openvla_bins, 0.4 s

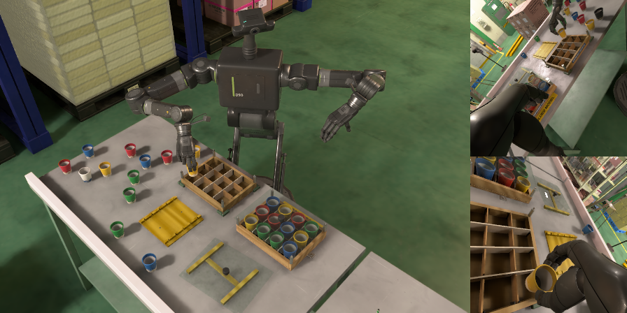R -184 34 1930, 4 74 67, 14 66 -74, 40, tips 15 19 124, 23 74 125, 6 74 125, -10 41 60, -21 41 54. L 401 -94 1810, 4 75 66, 94 -25 22, 96, tips 15 12 123, 21 -106 124, 4 -106 125, -13 -107 122, -28 -104 102. Base. Camera 2265, -4 -75 -66

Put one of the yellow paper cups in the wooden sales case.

128 147 146 127 130 126 69 128 128 128 128 128 128 128 128 128 128 128 128 128 128 128 128 128 128 128 128 128 255 128 128 128 128 128 128 128 128 128 128 128 128 128 128 128 128 128 128
